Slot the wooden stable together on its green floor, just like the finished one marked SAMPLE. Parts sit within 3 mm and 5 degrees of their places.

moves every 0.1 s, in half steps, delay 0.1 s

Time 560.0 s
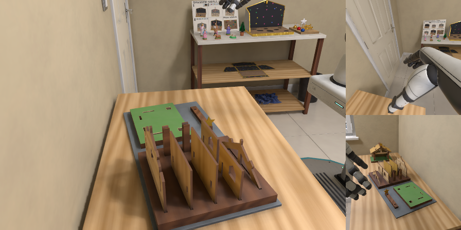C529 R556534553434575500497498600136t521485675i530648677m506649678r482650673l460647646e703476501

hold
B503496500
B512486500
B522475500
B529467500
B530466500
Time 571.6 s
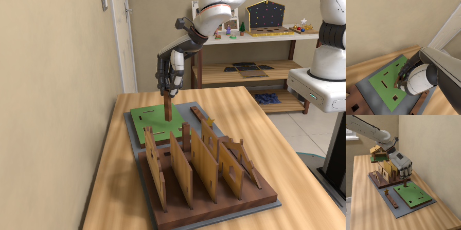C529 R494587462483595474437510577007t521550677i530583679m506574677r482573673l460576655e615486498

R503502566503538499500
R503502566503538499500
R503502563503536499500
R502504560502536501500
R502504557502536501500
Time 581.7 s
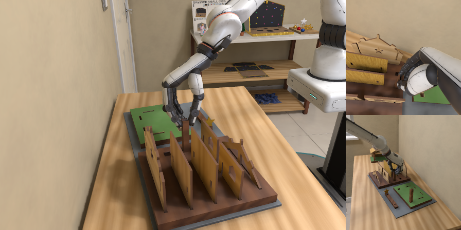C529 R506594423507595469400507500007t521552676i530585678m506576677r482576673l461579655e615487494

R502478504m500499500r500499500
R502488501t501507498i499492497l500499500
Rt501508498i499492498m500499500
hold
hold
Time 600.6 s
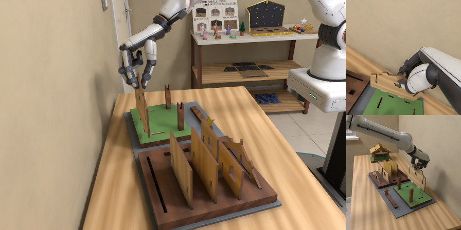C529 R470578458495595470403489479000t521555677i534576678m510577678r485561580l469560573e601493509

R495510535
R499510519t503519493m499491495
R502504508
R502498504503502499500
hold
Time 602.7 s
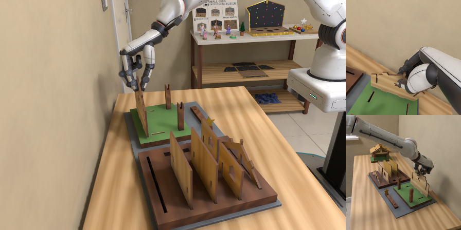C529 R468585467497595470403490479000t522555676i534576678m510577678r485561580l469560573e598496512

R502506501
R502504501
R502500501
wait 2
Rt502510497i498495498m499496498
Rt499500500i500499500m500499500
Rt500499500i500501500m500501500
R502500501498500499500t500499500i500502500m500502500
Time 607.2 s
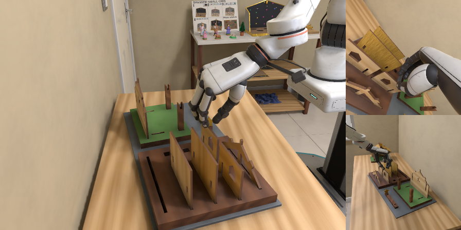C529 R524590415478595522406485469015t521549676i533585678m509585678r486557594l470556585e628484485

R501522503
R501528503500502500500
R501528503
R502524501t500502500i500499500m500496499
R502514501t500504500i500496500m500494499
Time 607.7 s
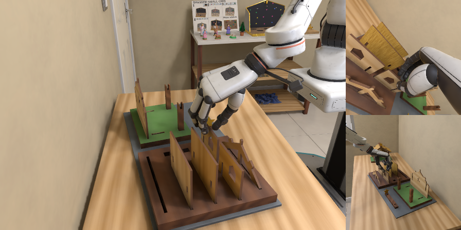C529 R524597415479595522406486470015t521549676i533585678m509585678r486557594l470556585e626486482

R503508502
Rt500504500i500496500m500496500
R502500501t500503500i500496500m500496500
Rt500499500i500496500m500499500
Ri500496500m500501500
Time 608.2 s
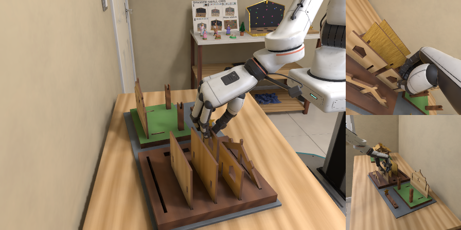C529 R524599415479595522406486470004t521553677i533580678m509578678r486557594l470556585e626487482

Ri500495500
R501496503t500503500i500500499m500499500
R501492503t501509498i499498499m500496499r500500497l500500498
R501484503t502515495i499496498m500493497r500500496l500500496
R503470502t501515495i498493498m500493497r500500496l501500496
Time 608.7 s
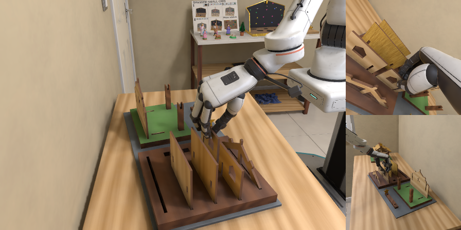C529 R524598415479595522406486470003t521553677i534577678m509578678r486557593l470556584e626486482

R503462502i498492497r500500496l501501496
R502466501m499493497r500500496l501501496
R501478503r500501496
R501488503r500501496l500501497
Rr500501496l500501497
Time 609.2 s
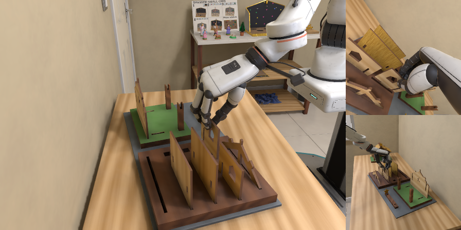C529 R524592415479595522406486470001t521554676i533576678m509577678r486557587l470557578e628484484

hold
Rr499501496l500501497
R502496501
R501488503500498500500
R497480505501494498500r500502499l500501499
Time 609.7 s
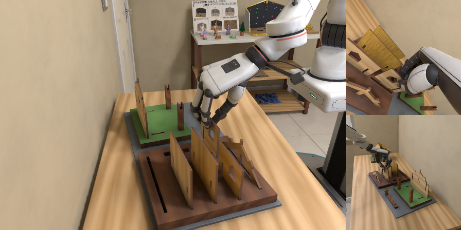C529 R524591415479595522406486470001t521554676i533576678m509577678r486558581l469559573e628484484

R488472514501488498500
R481468521501482498500
R475468526501476496500r499502499
R468468529502470494500
R468472529501470496500
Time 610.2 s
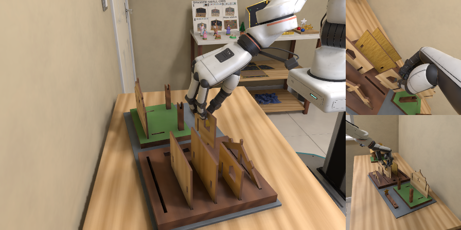C529 R520584419478595521410488457001t521554676i533576678m509577677r486560580l469560573e628482490

R472474527499472497500
R477478523499476497500
R478480521499480497500
R480484518499482497500
R483484517500482500500
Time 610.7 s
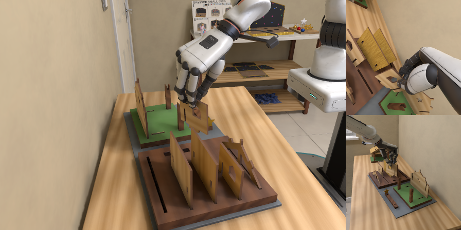C529 R512579425476596517424492436001t521554676i533576678m509577677r485561579l469560572e626480496

R483486517500482500500
R483484517499482497500
R483484517499482497500
R485486519498482499500
R482486519498480499500
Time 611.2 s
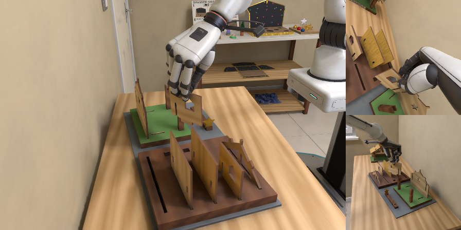C529 R507575429475596513436494424001t521554676i533576678m509577677r485561579l469560572e624480499

R481484521498480499500
R481484521498476499500
R480482522497474498500
R475480526497470498500
R473480528497466498500
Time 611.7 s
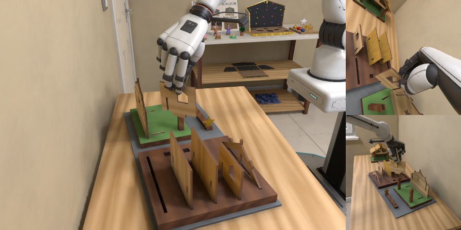C529 R500571434474596506456493410001t521554676i533576678m509577677r485561579l469560572e617483503

R472480527496466499500
R472480529496464499500
R471482531497462501500
R472486529497464501500
R474490531496464499500
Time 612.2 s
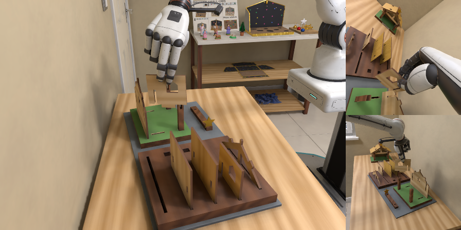C529 R492566441472596494490491401001t521554676i533576678m509577677r485561579l469560572e605491506

R477492530496464499500
R476496527497466501500
R477502526497468501500
R484508523497474501500
R490510518499480502500
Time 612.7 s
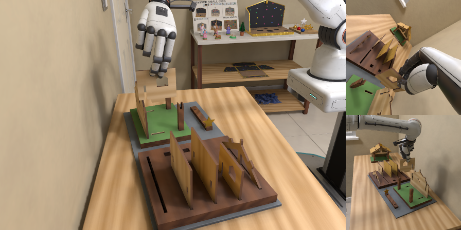C529 R486564446474595483520488403001t521554676i533576678m509577677r485561579l469560572e592503508

R495512511500488500500
R498512506501494498500
hold
hold
R503498502500500500500
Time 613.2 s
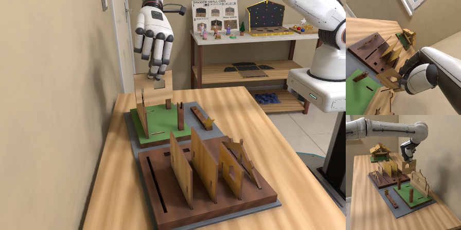C529 R484567449476595480530488406001t521554676i533576678m509577677r485561579l469560572e587511509

hold
hold
R502502501
R502508501502500501500
R502512501
R502514501
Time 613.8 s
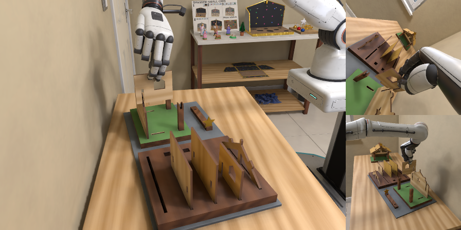C529 R484568449476595480531488405001t521554676i533576678m509577677r485561579l469560572e586511509

R503518502
R503524502
R502534501
R501544503
R503544502
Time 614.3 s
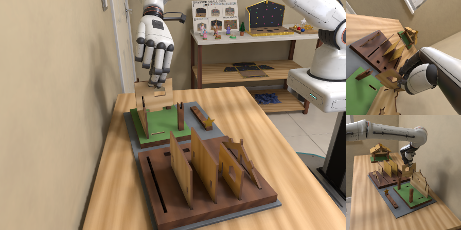C529 R484576449476595481531489405001t521554676i533576678m509577677r485561579l469560572e586511508

R503536502
R502524501
R502516501
hold
hold
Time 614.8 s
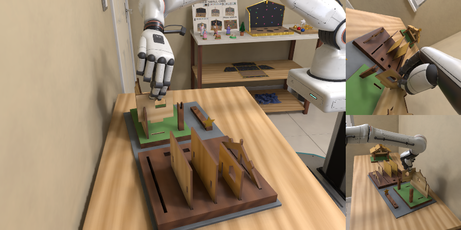C529 R484584449476595481531488405001t521554676i533576678m509577677r485561579l469560572e585512508

hold
R502498501
R502500501
R502500501501500498500
R501502503
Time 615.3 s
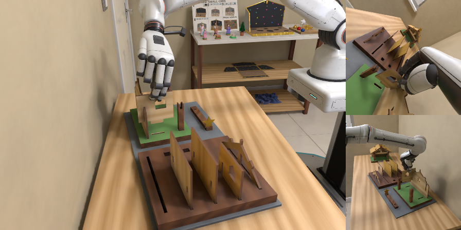C529 R484585449476595481531489405001t521554676i533576678m509577677r485561579l469560572e585512508

R502504501
R503508502
R503508502
R503508502t500513496i499494498
R502510501
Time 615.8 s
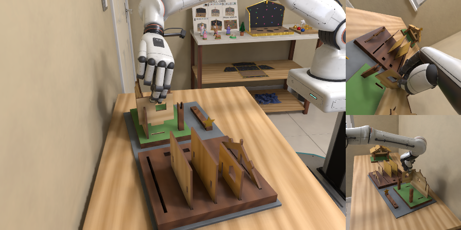C529 R484587449476595481530489405001t521554676i533576678m509577677r485561579l469560572e585513508

R502510501
R502508501
R502506501
R502508501
R503508502
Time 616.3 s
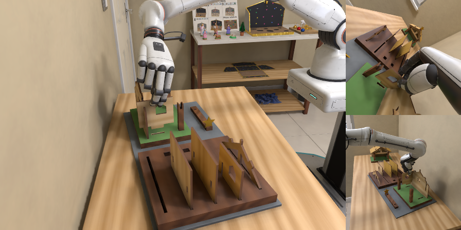C529 R484590449476595481530489405001t521554676i533576678m509577677r485561579l469560572e584514508

R503508502
R501508503
R502508501
R502508501
R503508502
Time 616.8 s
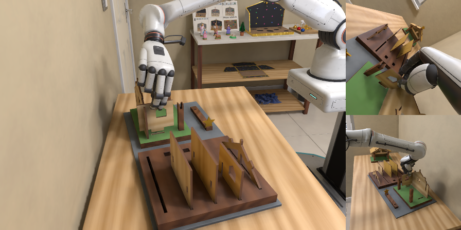C529 R484593449476595481530489405001t521554676i533576678m509577677r485561579l469560572e584515508

R503510502
R502510501
R502508501
R502508501
R502508501
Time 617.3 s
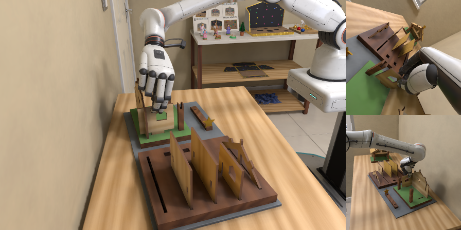C529 R484596449476595481530489405001t521554676i533576678m509577677r485561579l469560572e584516508

R502510501
R502508501
R502504501
hold
R502498501
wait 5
Rt500507498i499496499m500496499
Rt500501500i500499500m500499500
Rt500499500i500501500m500501500
Rt500499500i500502500m500502500
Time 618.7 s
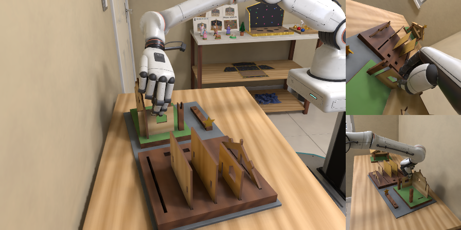C529 R484598448476595481530489405003t521553677i533577678m509577678r485561579l469560572e583516508

Rt500498500i500503500m500503500
Rt500498500i500503500m500503500
Rt500496500i500505500m500505500r500499502l500499502
Rt500498500r500500505l501497507
Ri500503500m500503500r500498506l501498505
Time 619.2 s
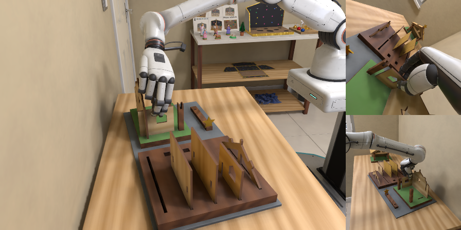C529 R484599448476595481530489405012t521549677i533582678m509582678r485561581l468559574e583516508

R502496501r501495506l501498507
R501486503i500501500r500497507l500500504
R503474502r500499507l500500502
R504454501500504500500l501500502
R506440495501508498500r500500503
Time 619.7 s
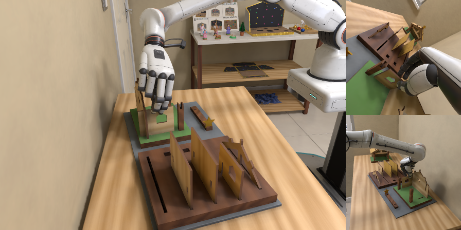C529 R484595449476595481530489405014t521549677i533584678m509584678r486557592l469557581e584516508

R512436486504518498500
R519446476506528499500l500499501
R524458468506532499500l500499501
R529472464506534499500
R533484460507534500500l501500501
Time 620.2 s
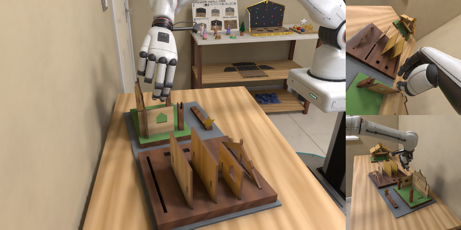C529 R488581443475596490508492401014t521549677i533584678m509584678r486557594l469556584e593502506

R535490456507534500500l501500501
R537494453506534502500
R539496451507532505500
R539496451507530505500
R536498455505528503500
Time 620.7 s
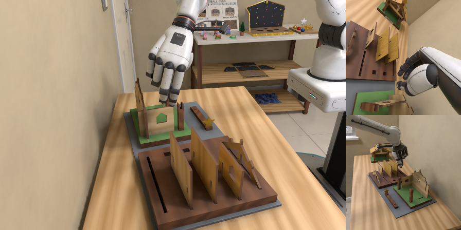C529 R497580431474596505475498403014t521549677i533584678m509584678r486557594l470556584e607490500

R534500458505524503500
R532502461505522503500
R529500464502520504500
R529500464502520504500
R528502466502518504500
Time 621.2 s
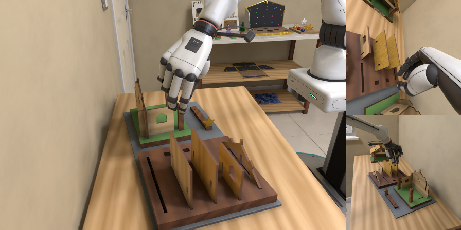C529 R506580419475596515452501412014t521549677i533584678m509584678r486557594l470556584e617486493

R527502468502516504500
R528500471502516504500
R527500468501518506500
R528502466501518506500
R528502466501518506500
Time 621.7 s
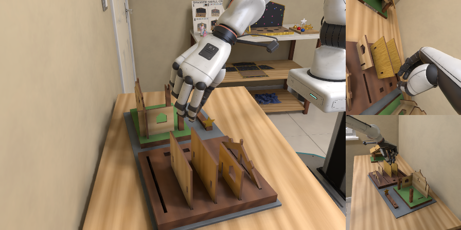C529 R512581410474595520439500421014t521549677i533584678m509584678r486557594l470556584e620486489

R531504466501520506500
R533504462501522506500
R538506456500526507500
R541508451499528509500
R542510449499530509500
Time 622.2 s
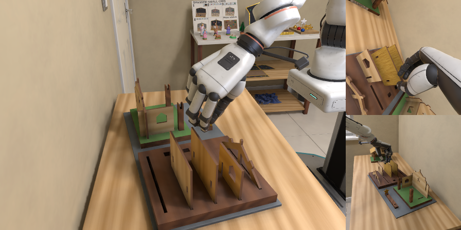C529 R521583399474593525423496436014t521549677i533584678m509584678r486557594l470556584e624487482

R542512449498534510500
R539514454498532510500
R535516461499528509500
R527518468498524506500
R520516478499518504500
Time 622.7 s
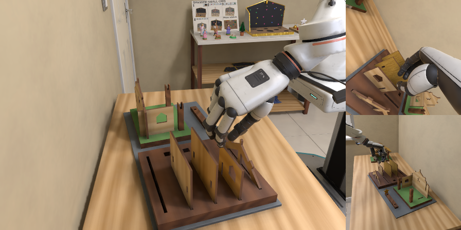C529 R532588385475592530408487463014t521549677i533584678m509584678r486557594l470556584e627496466

R512514489501510503500
R508512496500504500500
R504506501500502500500
hold
hold
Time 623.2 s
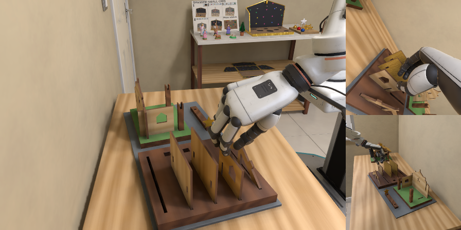C529 R533590384476592531406486468014t521549677i533584678m509584678r486557594l470556584e627499463

hold
R502504501
R502512501
R501522503
R501526503
R501526503
